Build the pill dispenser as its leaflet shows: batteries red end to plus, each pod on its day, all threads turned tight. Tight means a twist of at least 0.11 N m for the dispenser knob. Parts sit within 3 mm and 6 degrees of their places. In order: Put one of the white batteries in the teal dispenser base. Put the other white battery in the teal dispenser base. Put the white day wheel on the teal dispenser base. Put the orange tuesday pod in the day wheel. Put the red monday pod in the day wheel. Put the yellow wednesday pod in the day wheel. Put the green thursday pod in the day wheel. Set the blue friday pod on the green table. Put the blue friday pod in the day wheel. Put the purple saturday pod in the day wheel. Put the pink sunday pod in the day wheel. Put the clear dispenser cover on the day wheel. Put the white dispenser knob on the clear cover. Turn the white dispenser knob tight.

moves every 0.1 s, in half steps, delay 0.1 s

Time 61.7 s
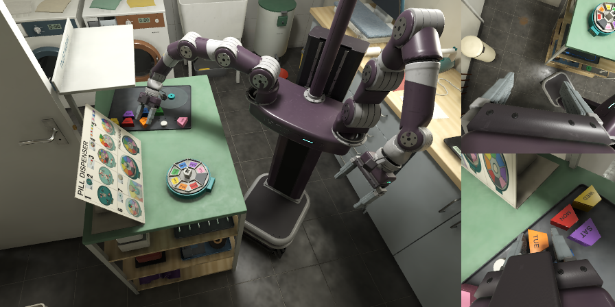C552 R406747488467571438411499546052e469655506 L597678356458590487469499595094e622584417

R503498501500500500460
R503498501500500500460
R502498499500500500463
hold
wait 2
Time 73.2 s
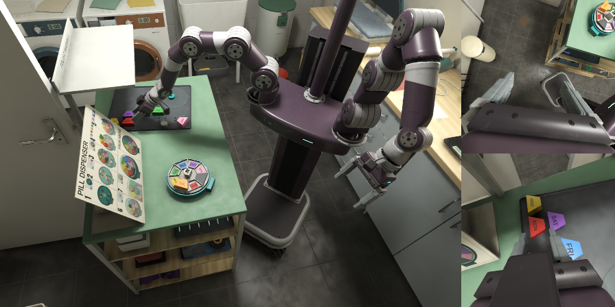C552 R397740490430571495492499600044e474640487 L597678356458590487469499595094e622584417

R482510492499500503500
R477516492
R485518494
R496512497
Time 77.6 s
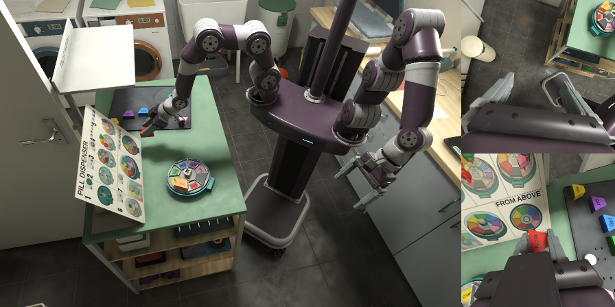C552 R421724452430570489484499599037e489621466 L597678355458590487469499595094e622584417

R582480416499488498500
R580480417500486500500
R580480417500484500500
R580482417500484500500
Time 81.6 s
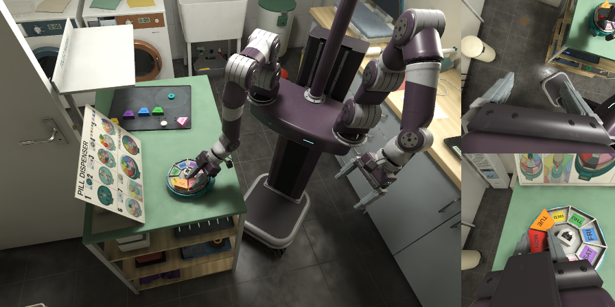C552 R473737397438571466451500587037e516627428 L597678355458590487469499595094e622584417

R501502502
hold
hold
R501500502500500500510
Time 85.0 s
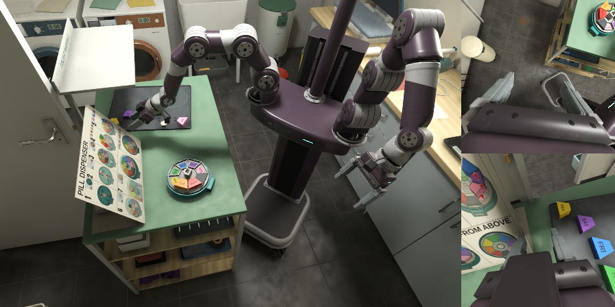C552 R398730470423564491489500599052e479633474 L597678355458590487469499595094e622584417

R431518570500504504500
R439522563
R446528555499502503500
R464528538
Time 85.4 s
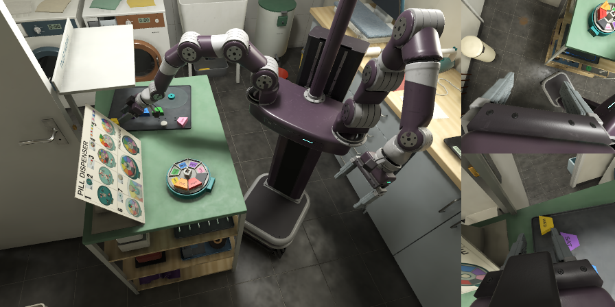C552 R383736486422562493491500600052e471645485 L597678356458590487469499595094e622584417

R483526519
R497514506
hold
R502496499501500502500
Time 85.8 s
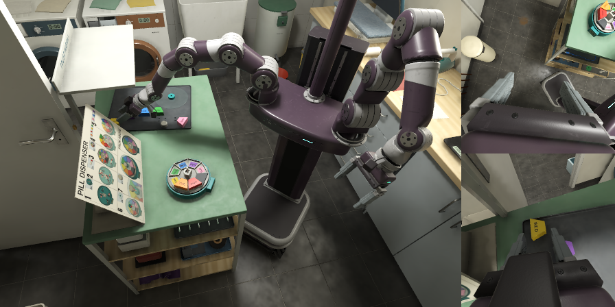C552 R380740488422562493491500600052e470650486 L597678355458590487469499595094e622584417

hold
R500498500
hold
hold
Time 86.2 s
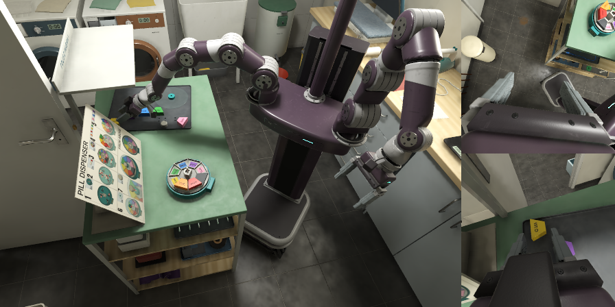C552 R380740488421561493491500600052e470650486 L597678356458590487469499595094e622584417

hold
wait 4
R504496498
hold
hold
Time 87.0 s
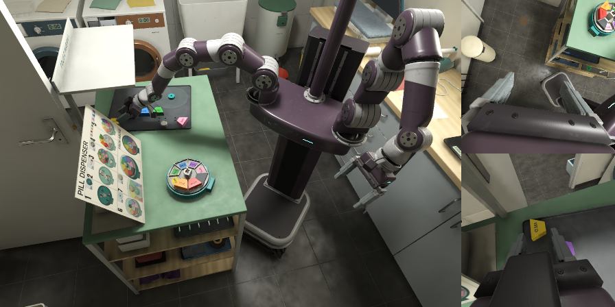C552 R380740488421561493491500600052e470650486 L597678356458590487469499595094e622584417

hold
hold
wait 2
R495498498
R483498498
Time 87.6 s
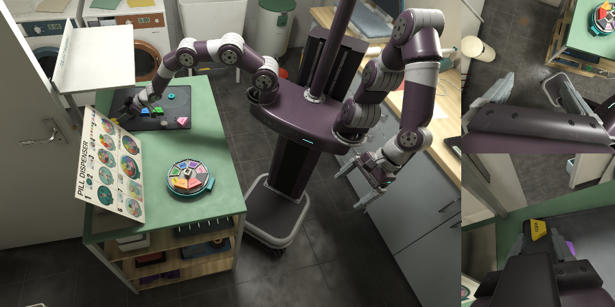C552 R380740488421561493491500600052e470650486 L597678356458590487469499595094e622584417

R467502498
R454506496
R455516497
R465524499
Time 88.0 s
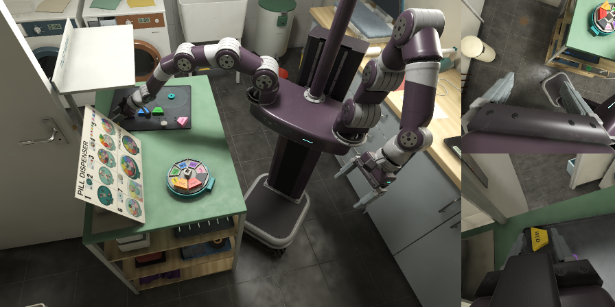C552 R372741487421561493491500600052e467655485 L597678356458590487469499595094e622584417

R481524499
R495518498
R501508502
hold
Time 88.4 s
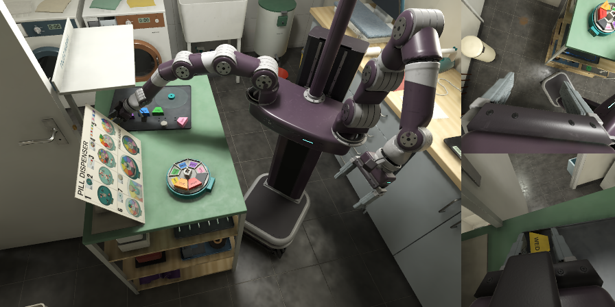C552 R368747487421561493491500600052e465664485 L597678355458590487469499595094e622584417

hold
R503498501500500500460
R502498499500500500460
R504498500500500500460
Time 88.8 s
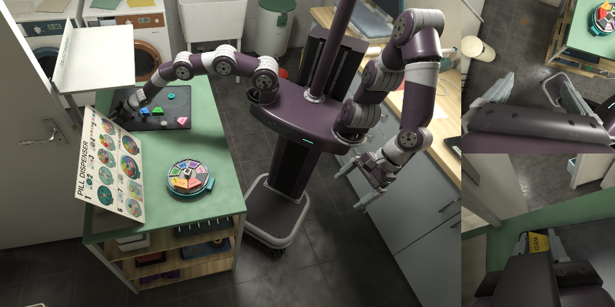C552 R368746487421561493491500600037e465664485 L597678355458590487469499595094e622584417

hold
R503498501
hold
hold
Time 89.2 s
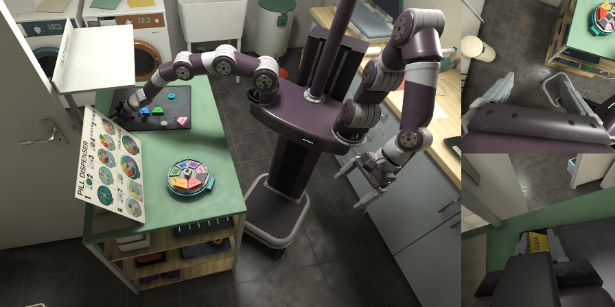C552 R368746487421561493491500600037e465664485 L597678355458590487469499595094e622584417

R502484499
R503468501
R503448501
R504438500
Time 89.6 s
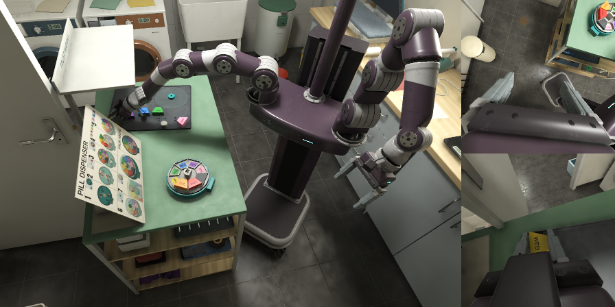C552 R368743487421561493491500600037e465661485 L596678355458590487469499595094e622584417

R511430494500502500500
R519432489500506500500
R539442479500512500500
R558456468500518500500
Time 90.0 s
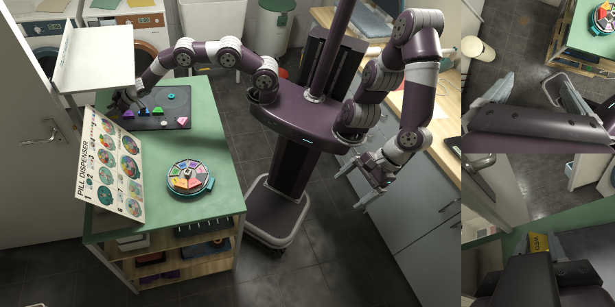C552 R371729486421561495494500600037e467649484 L597678355458590487469499595094e622584417

R572470460500522500500
R579482456499524498500
R584490454499528498500
R587494450500530500500
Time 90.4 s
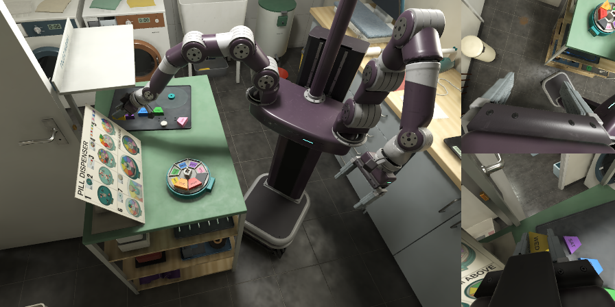C552 R387724476421561509513501599037e478635473 L597678355458590487469499595094e622584417

R589496446502530499500
R592498442502532499500
R592500440502532499500
R591502438502532499500
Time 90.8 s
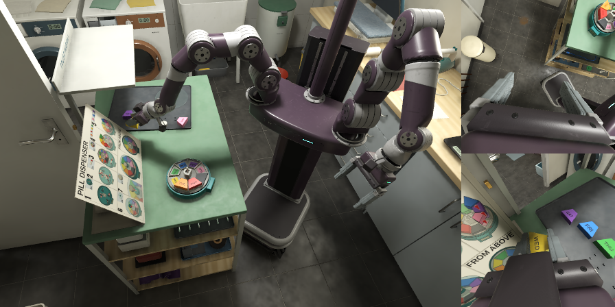C552 R406723464425561526534501594037e484628459 L597678355458590487469499595094e622584417

R589502435499532498500
R588502431499530498500
R586502428502530499500
R582502425502530499500
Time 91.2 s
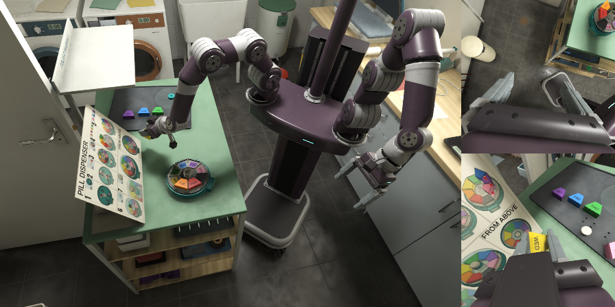C552 R424724449433561542553501585037e491627443 L597678355458590487469499595094e622584417

R580504421500530500500
R576504419500528500500
R573502416500528500500
R570502416499528498500
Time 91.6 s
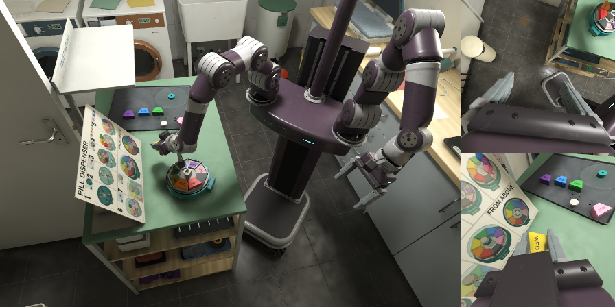C552 R437724434441561553567500574037e496629431 L597678355458590487469499595094e622584417

R563504415499528498500
R556506414499528498500
R549510418500526500500
R541514425500524500500
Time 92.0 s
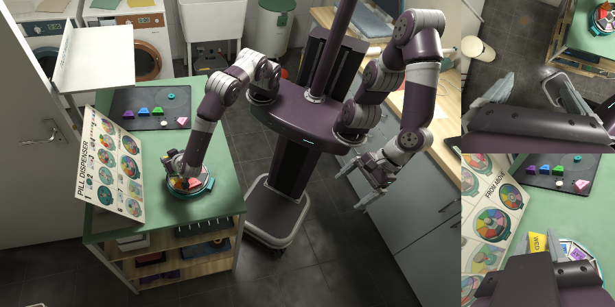C552 R450725416454561564581500559037e502637418 L597678355458590487469499595094e622584418

R528518448500516500500
R516520471500510500500
R507512487
R503504496
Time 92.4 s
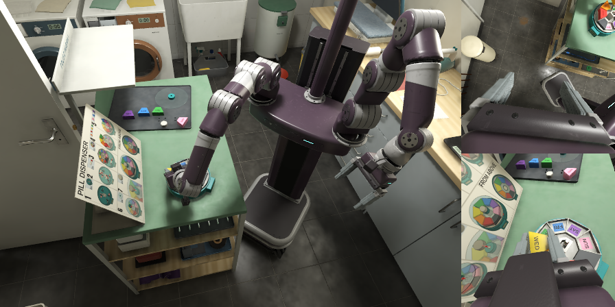C552 R455729406461561569587500549037e505649411 L597678355458590487469499595094e622584418

hold
hold
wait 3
R500500504
hold
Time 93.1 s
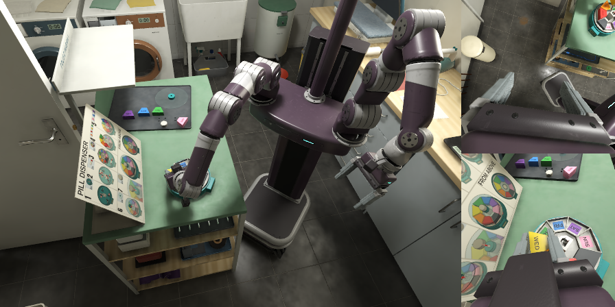C552 R455729406461561569587500550037e505649411 L597678355458590487469499595094e622584418

hold
hold
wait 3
R501504502499500498500
R501512502499502498500
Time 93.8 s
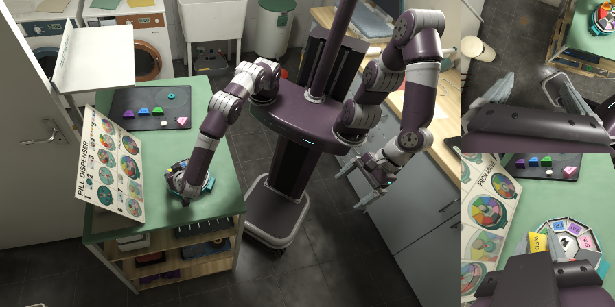C552 R455730406461561569587500550037e504649411 L597678355458590487469499595094e622584418

R501520502
R501522502
R501516502
R501510502
